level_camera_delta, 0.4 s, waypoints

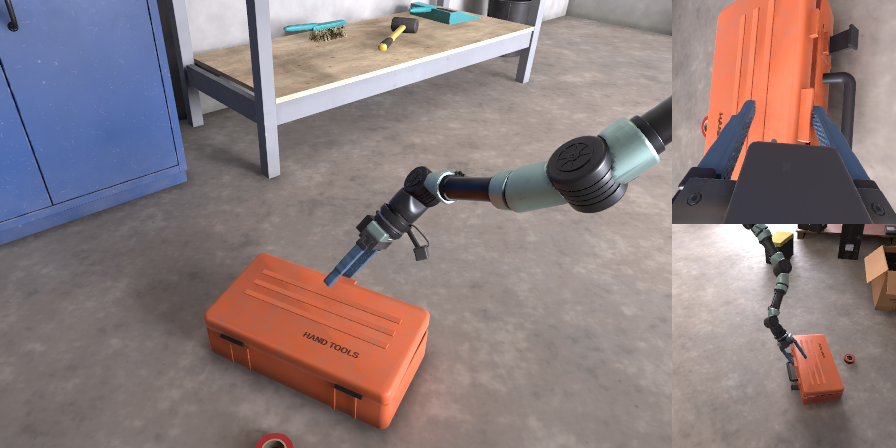R 7 652 763, -65 73 -20, 39 55 74, 64. Camera 779, 0 57 82, 100 0 0

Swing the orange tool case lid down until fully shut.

R502525503497499501503
